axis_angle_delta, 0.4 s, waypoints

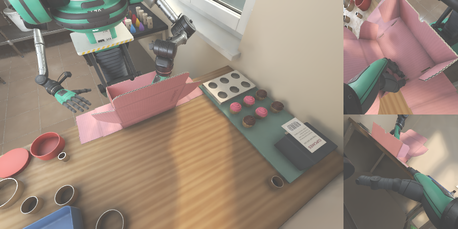R 223 -230 780, 48 26 -84, 73 41 55, 96, tips 114 8 68, 27 144 97, 4 153 102, -17 145 97, -38 123 85. L 443 130 894, 4 46 -88, -4 89 46, 24, tips 17 -41 123, 21 -55 127, 9 -105 126, -12 -48 120, -27 -48 109. Base. Camera 864 -83 1397, -51 29 -81, 50 87 0

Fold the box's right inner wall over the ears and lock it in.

right position: 3.7 0.0 -1.4; rotation: 0.33 -0.53 -0.78 0.6; gripper: 9.6; thumb: 0.0 0.0 0.0; index: 0.0 0.0 0.0; middle: -0.1 -0.1 0.0; ring: 0.0 0.0 0.0; little: 0.0 0.0 0.1
left position: 0.0 0.4 -0.6; rotation: 0.98 0.21 -0.04 2.6; gripper: 1.1; thumb: 0.3 -3.4 -1.9; index: -0.3 3.0 -1.5; middle: -0.5 -1.7 -0.5; ring: 0.1 0.4 -0.2; little: 0.0 0.0 0.0
base: 0.0 0.0 0.0
